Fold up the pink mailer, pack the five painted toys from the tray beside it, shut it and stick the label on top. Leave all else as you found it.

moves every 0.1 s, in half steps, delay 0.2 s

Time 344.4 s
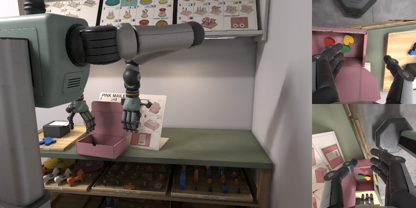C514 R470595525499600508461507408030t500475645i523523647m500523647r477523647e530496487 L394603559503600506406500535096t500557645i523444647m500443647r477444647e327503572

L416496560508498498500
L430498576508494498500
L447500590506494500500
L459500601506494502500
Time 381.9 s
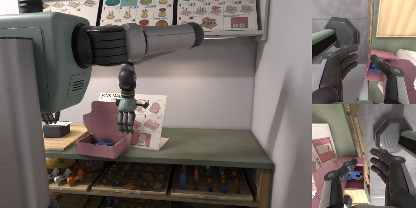C514 R465595517498600508475508403030t500475645i523523647m500523647r477523647e530497491 L372587538507600499524499597029t500525644i523477646m500477647r477477646e299491533

hold
hold
hold
hold
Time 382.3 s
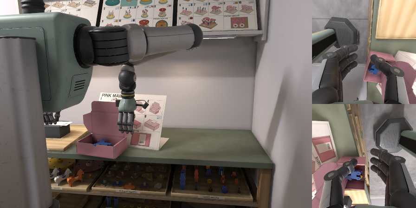C514 R464595521498600507475506403030t500475645i523523647m500523647r477523647e530497492 L371589542507600498524500597029t500525644i523477646m500477647r477477646e298491534

hold
hold
hold
R495470528505506507500 L522482537503504492500
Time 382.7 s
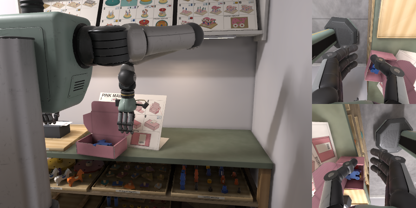C514 R465595519498600508475507403030t500475645i523523647m500523647r477523647e530497491 L372588540507600499524500597029t500525644i523477646m500477647r477477646e299491533

R492438555512512514500 L544466571509508485500
R492426568513514517500 L556458585509510483500
R494436568512512514500 L554462585509510483500e524488513
R502456576506508513500 L553470589507510485500e533488518
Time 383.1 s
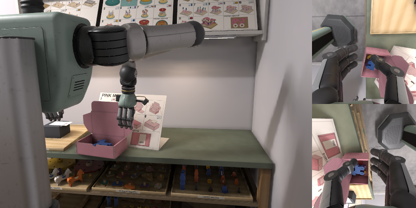C514 R463587528492599513469510405030t500475645i523523647m500523647r477523647e532493488 L378584551513599501527495596029t500525644i523477646m500477647r477477646e301490535

R511484575496504511500 L547480586502508490500
R519506577490500510500 L543498585494506497500
R520522571486498508500 L536518580487504502500
R515536553489498504500e471514537 L531534565487504504500
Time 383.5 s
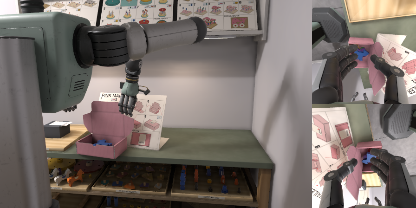C514 R465580547483598513463506407030t500475645i523523647m500523647r477523647e531493490 L391578573522598501534492594029t500525644i523477646m500477647r477477646e311488540

R502542531496498501500e474514530 L527542543491502504500
R494542511 L517546517
R490544500 L511548498500500500500
R490544498 L507550493e521526510
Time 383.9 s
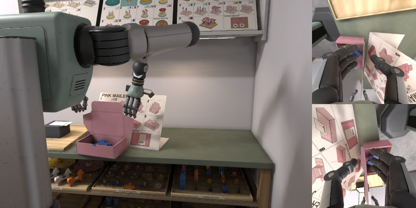C514 R466588556481598507465500406030t500475645i523523647m500523647r477523647e526496496 L397586583519598492535501593029t500525644i523477646m500477647r477477646e325493547

R492542501 L509548494e517522509
R494528501 L507530497
hold
hold
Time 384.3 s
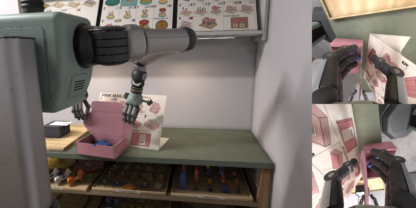C514 R464598556481598507465500406030t500475645i523523647m500523647r477523647e524500498 L399597582519598492536501593029t500525644i523477646m500477647r477477646e328497548

hold
hold
hold
hold
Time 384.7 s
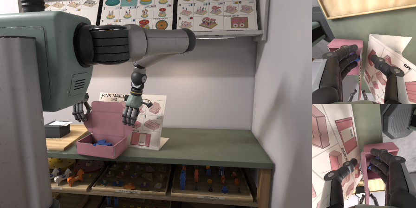C514 R464598556481598508465500406030t500475645i523523647m500523647r477523647e524500498 L399597583519598492535500593029t500525644i523477646m500477647r477477646e328497548

R498498500
hold
L499498496
hold
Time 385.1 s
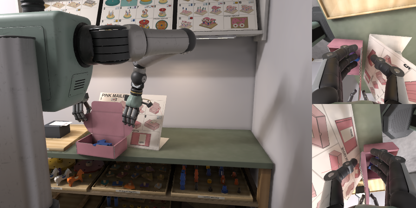C514 R464598556481598508465500406030t500475645i523523647m500523647r477523647e524500498 L399597583519598492535500594029t500525644i523477646m500477647r477477646e328497548

hold
Rt500503500i500496500m500495500r500496500 Lt500498500i500503500m500504500r500503500
Rt500505500i500494500m500494500r500495500 Lt500496500i500504500m500505500r500504500
Ri500494500m500494500r500495500 Li500504500m500505500r500505500
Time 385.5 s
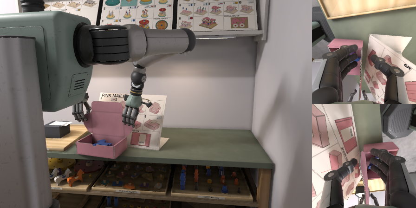C514 R464598556481598508465500406029t500475645i523523647m500522647r477522647e524500498 L399597583519598492535500594029t500524644i523478646m500478647r477478646e327497548

Rt500505500i500494500m500494500r500495500 Lt500496500i500504500m500505500r500505500
Rt500505500i500494500m500494500r500495500 Lt500496500i500504500m500505500r500505500
Rt500505500i500494500m500494500r500495500 Lt500496500i500504500m500505500r500505500
Rt500505500i500494500m500494500r500495500 Lt500496500i500504500m500505500r500505500
